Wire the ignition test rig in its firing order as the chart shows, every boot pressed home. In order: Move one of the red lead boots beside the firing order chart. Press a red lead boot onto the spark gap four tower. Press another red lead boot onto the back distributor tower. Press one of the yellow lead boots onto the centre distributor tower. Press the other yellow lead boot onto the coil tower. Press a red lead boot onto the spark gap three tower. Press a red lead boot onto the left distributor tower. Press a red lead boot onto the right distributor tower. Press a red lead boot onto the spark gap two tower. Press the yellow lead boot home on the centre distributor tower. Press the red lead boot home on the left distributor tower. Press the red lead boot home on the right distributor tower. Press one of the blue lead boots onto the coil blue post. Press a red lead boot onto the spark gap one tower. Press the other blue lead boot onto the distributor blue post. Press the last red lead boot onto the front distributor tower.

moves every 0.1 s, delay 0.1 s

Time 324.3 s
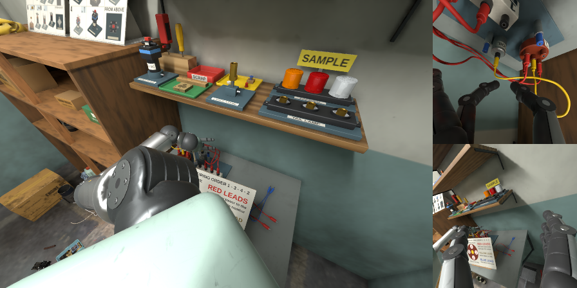C542 R606557224504507600594534494126t500425645i523574647m500574647r477574647e560602114 L474644405497572569401508487018t500519645i523398629m500483647r477397629e413605313 E561543

L507493501e505502507
L501497500
hold
hold
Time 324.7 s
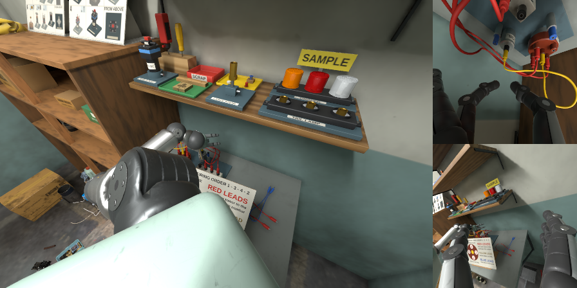C542 R606557224504507600594534494126t500425645i523574647m500574647r477574647e560602113 L478641406496570571402510485018t500519645i523398629m500483647r477397629e414606315 E561543

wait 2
Lt500503501m500497501
Lt500516505m500484504
Lt500537505m500463504
Lt500546501m500451500
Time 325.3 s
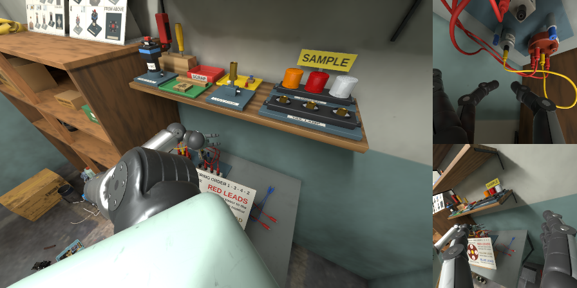C542 R606557224504507600594534494126t500425645i523574647m500574647r477574647e560602113 L478641406496570571402510485033t500526648i523398629m500475649r477397629e414605315 E561543

Lt500542497m500458496
Lt500528495m500474495
Lt500516496
Lt500509497
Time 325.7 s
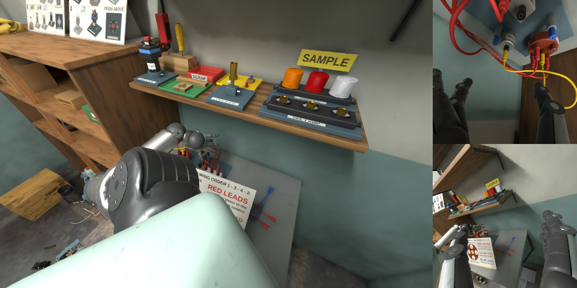C542 R606557224504507600594534494126t500425645i523574647m500574647r477574647e560602113 L478641406496570571402510485123t500569647i523398629m500428648r477397629e414605315 E561543

hold
L510498497502500501500t500500499m500503500
L529495492505499502500t500494502i500502502m500512503r500502502
L544496489506499502500t500500499i500499500m500501499r500499500
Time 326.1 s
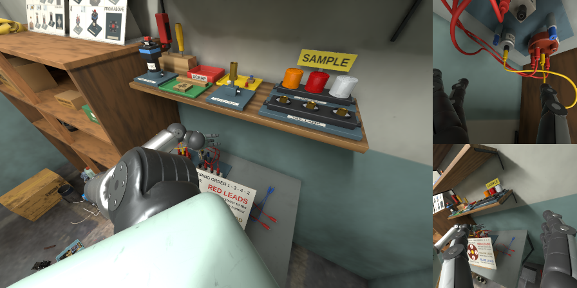C542 R606557224504507600594534494126t500425645i523574647m500574647r477574647e560602114 L481641405495569572401509485126t500573646i523398629m500428647r477398629e417607317 E561543

L549500489506501503500t500498499m500501499
L549504489505502503500t500498498m500500498
L548506489503503503500t500497499m500503499
L547508489502504502500t500496500m500504500
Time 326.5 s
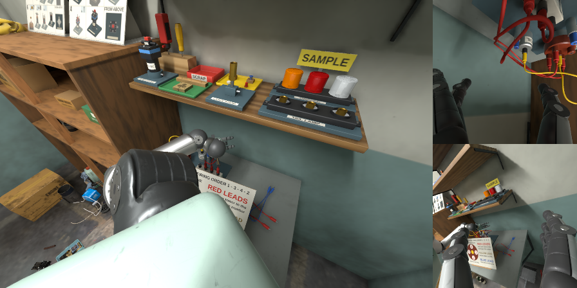C542 R606557224504507600594534494126t500425645i523574647m500574647r477574647e560602113 L502641401493563578401506487120t500570645i523398630m500433647r477398630e427608330 E561543

L547509488502505501500t500496500i500499499m500504500r500499499
L546509487502506501500t500496500m500504500
L547510487501506500500t500497500m500504500
L546511487500507500500t500495500m500504500
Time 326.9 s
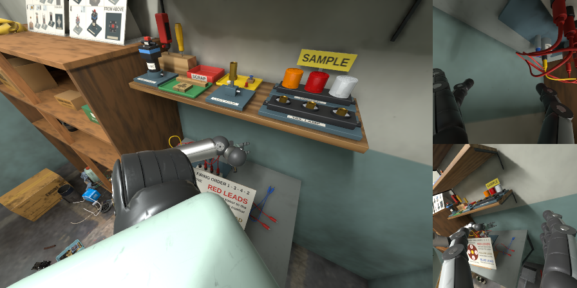C542 R606557223504507600594534494126t500425645i523574647m500574647r477574647e560602113 L523645396497560580400504494110t500566645i523399631m500438647r477399630e441607342 E561543

L546512486500508500500t500492500m500504500
L544513485499508500500t500490500m500504500
L543514485499508500500m500504500
L544516483498509500500t500493500m500507500
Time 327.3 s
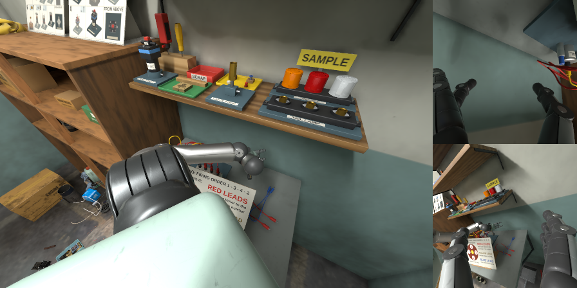C542 R606557223504507600594534494126t500425645i523574647m500574647r477574647e560602113 L543651390505560580400503504098t500558645i523399631m500442647r477399631e457606350 E561543

L543517483498510500500t500494500m500504500
L542519481497511500500t500494500m500506500
L540521480497511500500t500494500m500505500
L537525478496512501500t500493499m500507500
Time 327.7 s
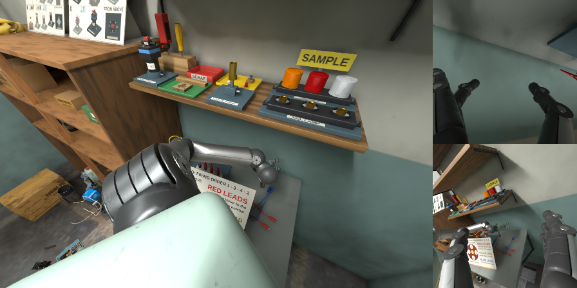C542 R606557223504507600594534494126t500425645i523574647m500574647r477574647e559602113 L562659383516562577402503518086t500551645i523399631m500448647r477399631e473601356 E561543

L533528478494514501500t500494498
L528530479493516502500t500493495m500505500
L523531482492517502500t500495494m500505498
L518532484490518501500t500494492m500506496
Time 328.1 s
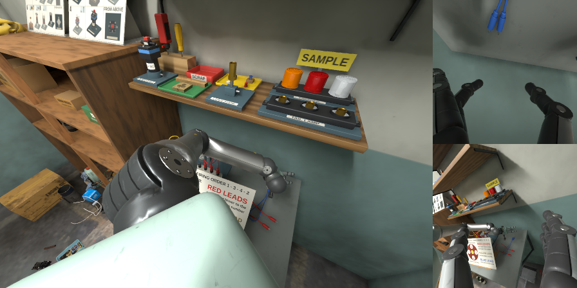C542 R606557223504507600594534494126t500425645i523574647m500574647r477574647e559602113 L577672374529568567408502538072t500544643i523399631m500454647r477399631e484595359 E561543

L513530487489519500500m500505494
L508527490489519500500t500496494m500505493
L505523492490517499500t500497496m500504493
L503517494492514499500m500504493e498496502
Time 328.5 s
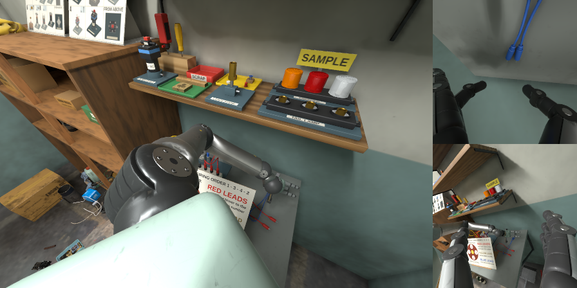C542 R606557223504507600594534494126t500425645i523574647m500574647r477574647e559602113 L583685368544577547421508560059t500538635i523399631m500462640r477399631e484592361 E561543

L501511496495510499500t500499498m500504493e499496502
L500505497497506499500t500497495m500506494
Lt500494496m500509496
Lt500491497m500510498
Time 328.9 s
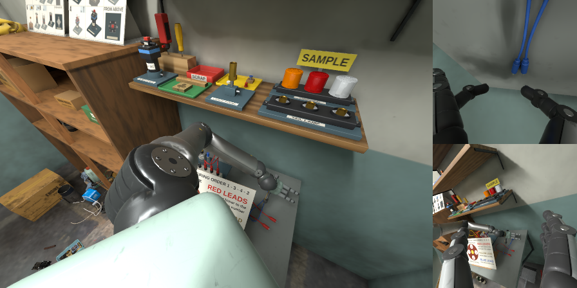C542 R606557223504507600594534494126t500425645i523574647m500574647r477574647e559602113 L584689367550579536429514569049t500534631i523399631m500468632r477399631e483591361 E561543

Lt500492499m500511499
L499499500t500493500m500507500
Lt500494501m500505500
Lm500504500
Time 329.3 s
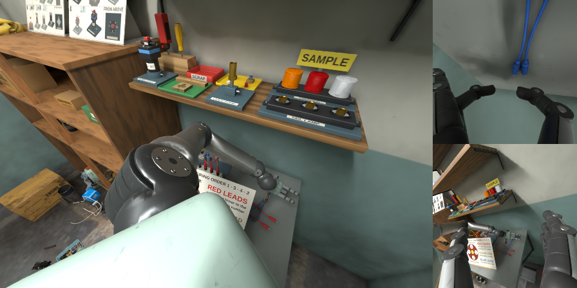C542 R606557223504507600594534494126t500425645i523574647m500574647r477574647e559602113 L584689367550579536429514569029t500526628i523399631m500479630r477399631e483591361 E561543

hold
Lt500497500
Lt500497499
Lt500499499
Lt500497498i500500499m500508497r500500499
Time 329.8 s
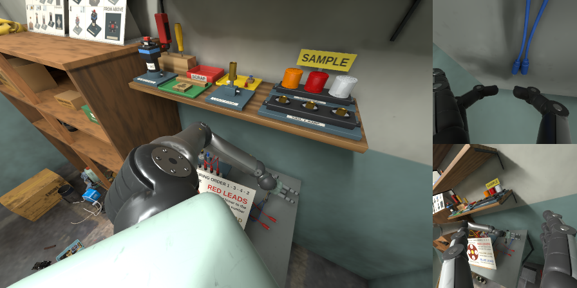C542 R606557223504507600594534494126t500425645i523574647m500574647r477574647e559602113 L584689367550579536429514569021t500521629i523399631m500482630r477399631e483591361 E561543

Lt500499500i500498498m500501500r500499498
Lt500499500i500498498m500502500
Lt500499501i500497498m500496502r500498498
Li500496496r500498498
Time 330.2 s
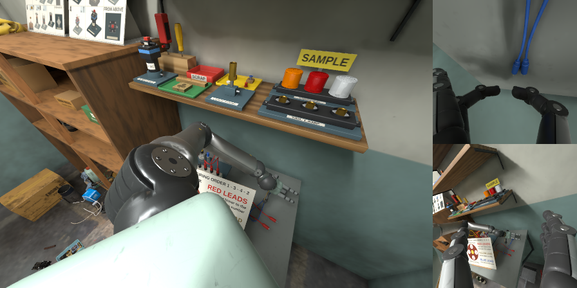C542 R606557223504507600594534494126t500425645i523574647m500574647r477574647e559602113 L584689367550579536429514569018t500520629i523400632m500485630r477402633e483591361 E561543

Li500497497
Lm500499500r500495496
hold
hold
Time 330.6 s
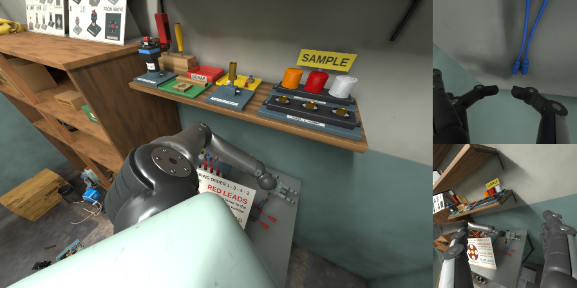C542 R606557223504507600594534494126t500425645i523574647m500574647r477574647e559602113 L584689367550579536429514569019t500520629i523397629m500482631r477401632e483591361 E561543

hold
L498500500r500498498
hold
hold
Lr500498498
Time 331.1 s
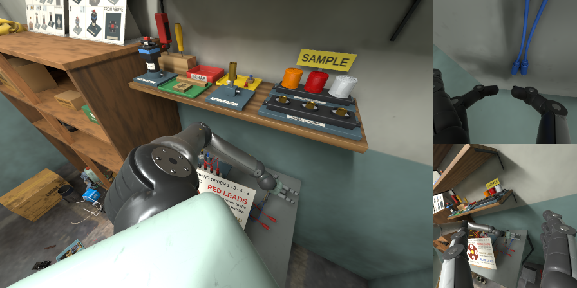C542 R606557223504507600594534494126t500425645i523574647m500574647r477574647e559602113 L584689367550579536429514569019t500520629i523397629m500482631r477399631e483591361 E561543

Lr500497497
L500499500t500501500m500498500
L501499500500500501500t500503500m500497500
L502498500t500501500m500498500
L503498500499499501500t500504500m500496500
L504499500499498502500t500501500m500499500
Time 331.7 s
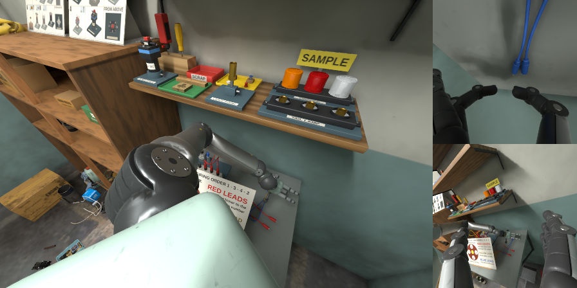C542 R606557223504507600594534494126t500425645i523574647m500574647r477574647e559602113 L585689367549580535428513569024t500521629i523397629m500480631r477399631e484591361 E561543

L504499499499498502500t500505500m500496500
L504500500499499502500t500501500m500499500
L504501500499499502500t500504500m500496500
L505501500499499502500t500501500m500499500
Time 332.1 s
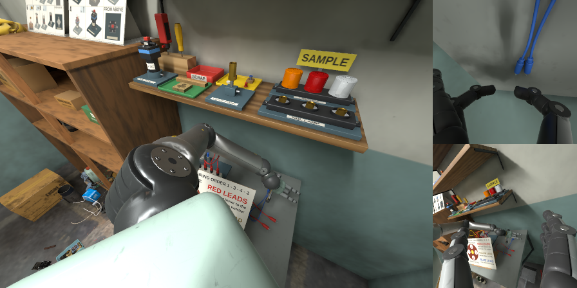C542 R606557223504507600594534494126t500425645i523574647m500574647r477574647e559602113 L587689367545582535427512567029t500524629i523397629m500477631r477399631e488592360 E561543

L505502500499498502500t500504500m500496500
L505503500499498502500t500501500m500499500
L504504500499499502500t500504500m500496500
L504503500499499502500t500501500m500500499
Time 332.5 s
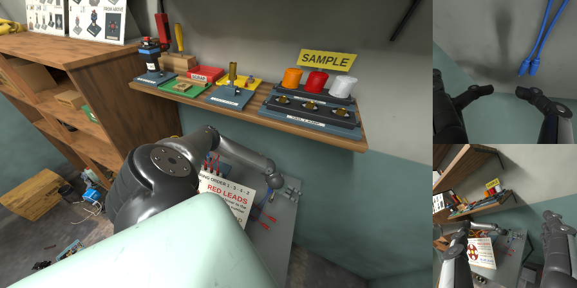C542 R606557223504507600594534494126t500425645i523574647m500574647r477574647e559602113 L589691367542584535425511565034t500526629i523397629m500474631r477399631e492594359 E561543

L503503500t500505500m500497499
L502503500499499501500t500507501m500494501
Lt500510506m500490506
L500499500t500512510m500489510
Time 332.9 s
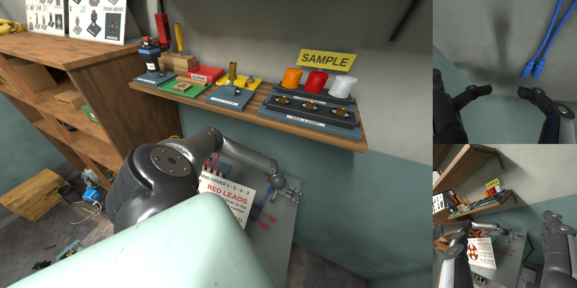C542 R606557223504507600594534494126t500425645i523574647m500574647r477574647e559602113 L590693367540585534424510564046t500532630i523397629m500469632r477399631e494595358 E561543

Lt500508509m500491509
Lt500505506
hold
Lt500501502
Lt500499499m500502499
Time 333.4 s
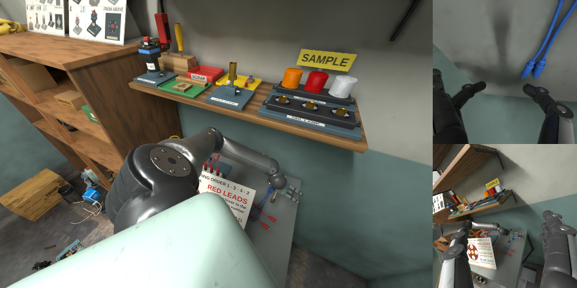C542 R606557223504507600594534494126t500425645i523574647m500574647r477574647e559602113 L591692367540585534424510564064t500541640i523397629m500459641r477399631e494595358 E561543

L500500499t500502502m500498503
L501500498t500500499m500500501
L501500498t500504504m500496505
L501500498t500501501m500499501
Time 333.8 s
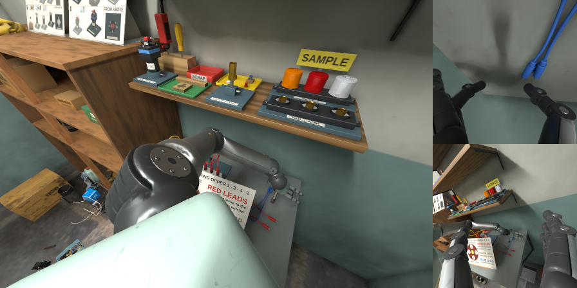C542 R606557223504507600594534494126t500425645i523574647m500574647r477574647e559602113 L591693367540585534424510564066t500543641i523397629m500459643r477399631e495595357 E561543

L500500498t500504504m500496504
L500500498t500500501m500500501
L501500498t500503502m500497502
L501500499t500505501m500496501
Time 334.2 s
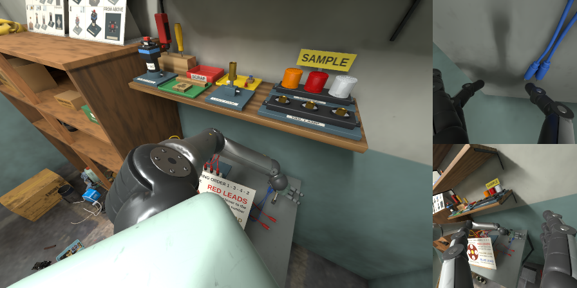C542 R606557223504507600594534494126t500425645i523574647m500574647r477574647e559602113 L592693366540585534424510564073t500546644i523397629m500455646r477399631e495596357 E561543

L500502499
L499504500
L499505500
L499504500
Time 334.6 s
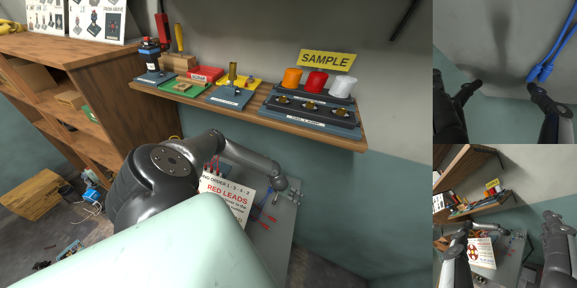C542 R606557223504507600594534494126t500425645i523574647m500574647r477574647e559602113 L592695366540585534424510564081t500550645i523397629m500452647r477399631e496596356 E561543

L497502500
L495501501
L492501502
L489501503500500500500
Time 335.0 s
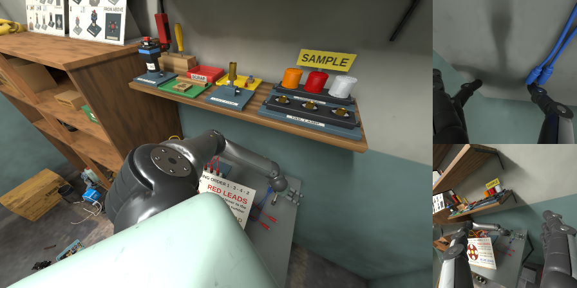C542 R606557223504507600594534494126t500425645i523574647m500574647r477574647e559602114 L591695366540585534424510564081t500550645i523397629m500452647r477399631e495596357 E561543

L486501503
L484501503
L483501502
L483500502
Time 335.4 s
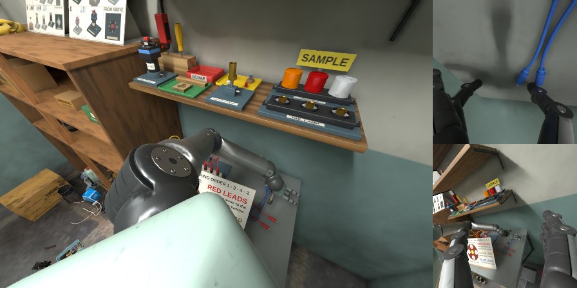C542 R606557223504507600594534494126t500425645i523574647m500574647r477574647e559602114 L586695367540585535424510564081t500550645i523397629m500452647r477399631e490595358 E561543

L484500501
L485500501
L490497500
L494494500t500502500
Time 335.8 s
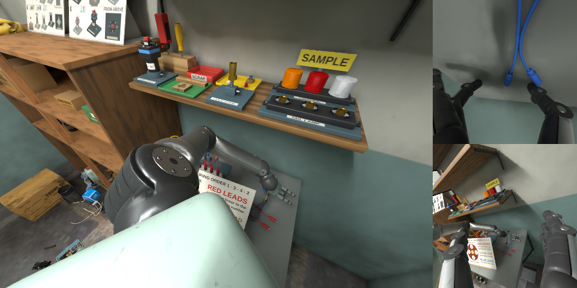C542 R606557223504507600594534494126t500425645i523574647m500574647r477574647e559602113 L580695368540585535424510564081t500550645i523397629m500452647r477399631e486594360 E561543

L499491500
L503489500t500501500
L503492500t500499500
Lt500499500
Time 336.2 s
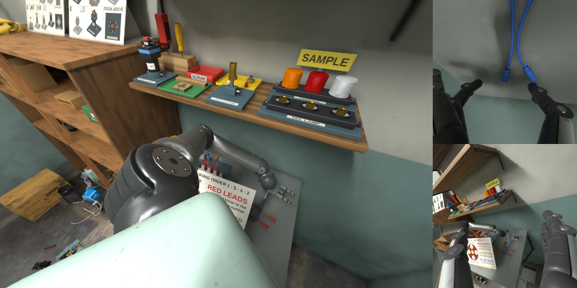C542 R606557223504507600594534494126t500425645i523574647m500574647r477574647e559602113 L581692368540585534424510564082t500551645i523397629m500452647r477399631e485593360 E561543

hold
hold
Lt500498500m500501500r500498498
L499500500500501500500t500497500i500501501m500505500
Lt500487500i500504504m500520499r500501500
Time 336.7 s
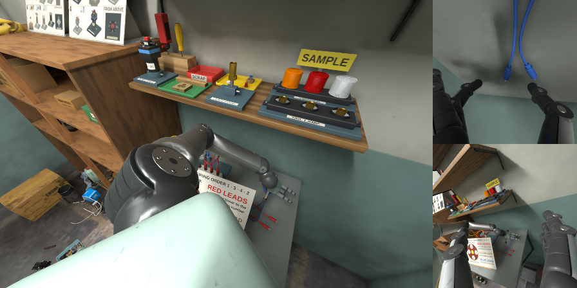C542 R606557223504507600594534494126t500425645i523574647m500574647r477574647e559602113 L581692368540585534424510564080t500550645i523397629m500453647r477399631e485593360 E561543

L500500500501502499500t500498500i500500501m500502500r500498498
L500500500501503498500t500498500m500500498
L499501501500503498500t500500498m500498493
L500501501500503498500t500499497i500499499
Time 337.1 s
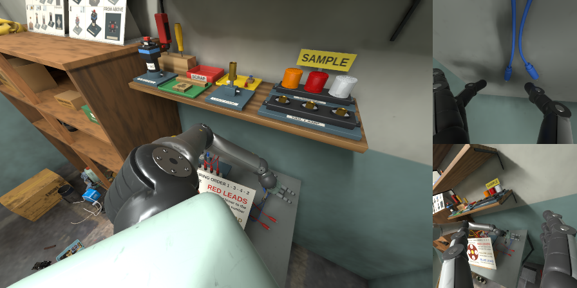C542 R606557223504507600594534494126t500425645i523574647m500574647r477574647e559602113 L581692368543584533427511567068t500545645i523399630m500459645r477401632e484592361 E561543

L500501500501503499500t500496494m500503493
L500501500501504499500t500496493m500504493
L500501501501504498500t500495492m500504493e500496502
L500501501501504498500t500496494m500505493
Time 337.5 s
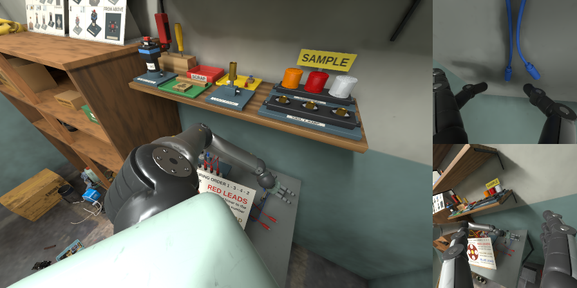C542 R606557223504507600594534494126t500425645i523574647m500574647r477574647e559602113 L582693368546583532431511571057t500540638i523399631m500465635r477400632e484592361 E561543

L501501501501504498500t500495493m500505495
L500502501500504498500t500494493m500504497
L500502501500504498500t500493498i500499499m500505499
L500501501501504498500t500493501i500501501m500514495r500500499
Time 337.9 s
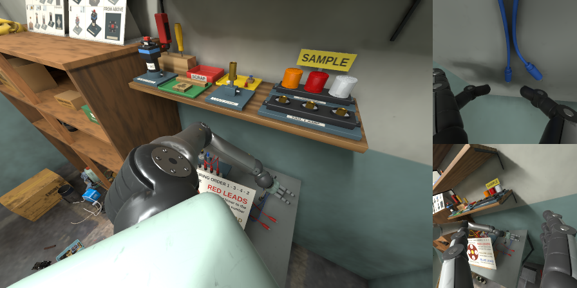C542 R606557223504507600594534494126t500425645i523574647m500574647r477574647e559602113 L583694369550581530435513575045t500533630i523399631m500470631r477400632e483591361 E561543

L500502500501504498500t500503501i500498498m500502500r500497497
L500502500501504498500t500501499m500503501
L500502500t500498498m500501502
L499501501500502499500t500493498m500504501
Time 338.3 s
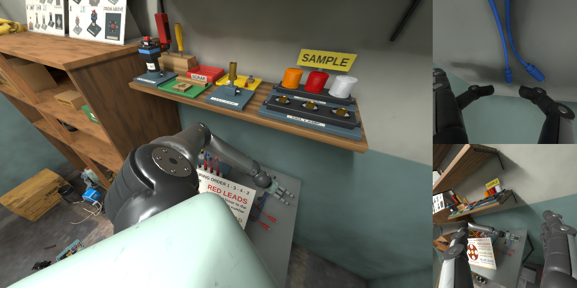C542 R606557223504507600594534494126t500425645i523574647m500574647r477574647e559602113 L583695369553580528439513578038t500532630i523400631m500476630r477401633e482592361 E561543

L500501500500502499500t500491499m500505500
L500502500500502499500t500494499m500505500
L500503499t500496500
L499505500t500497500m500502500
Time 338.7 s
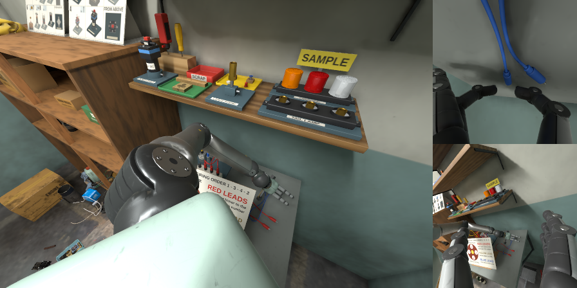C542 R606557223504507600594534494126t500425645i523574647m500574647r477574647e559602113 L583696369555579527442514580025t500524629i523400631m500481630r477401633e482592361 E561543

L499506500t500497500
L499507500t500496500
L499506499t500497498i500499499m500506497r500497498
L499504499t500494497i500502502m500511495r500501500
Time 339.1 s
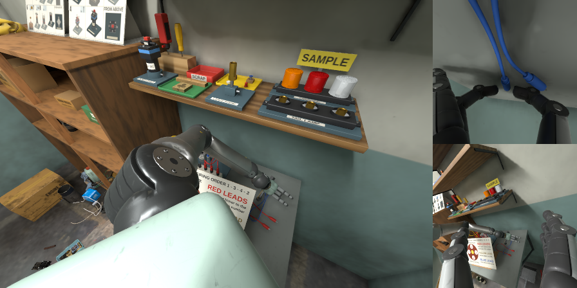C542 R606557223504507600594534494126t500425645i523574647m500574647r477574647e559602113 L583699369555579527442514580020t500521629i523400631m500483630r477401632e483594360 E561543

L499502500t500501500i500498498m500500501r500497497
Lt500500501i500496496m500495502r500497497
L499501499t500501502i500496496m500493503
Lt500501502
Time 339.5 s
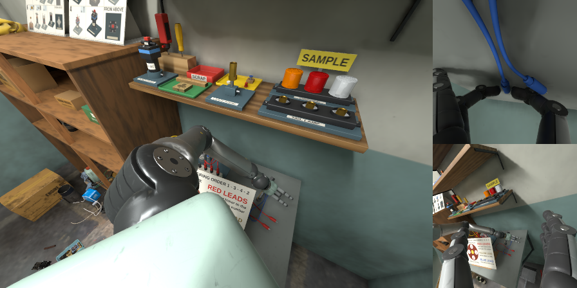C542 R606557223504507600594534494126t500425645i523574647m500574647r477574647e559602114 L583700369555579527442514580018t500519628i523400632m500483630r477398630e484594360 E561543

Lt500501502i500496496
Li500496496
L498499499
L497498497t500502502
L496499497t500502502
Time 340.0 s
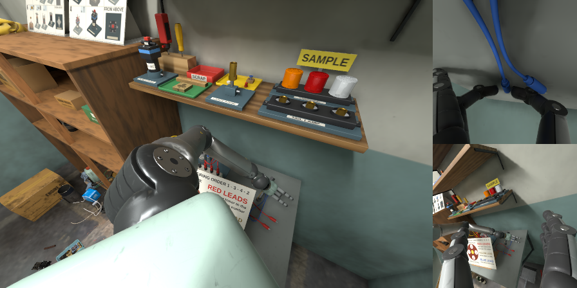C542 R606557223504507600594534494126t500425645i523574647m500574647r477574647e559602113 L583699369555579527442513580020t500519629i523401632m500482630r477398629e483594360 E561543

L496500497
L497502498
L498503499
Lt500501501
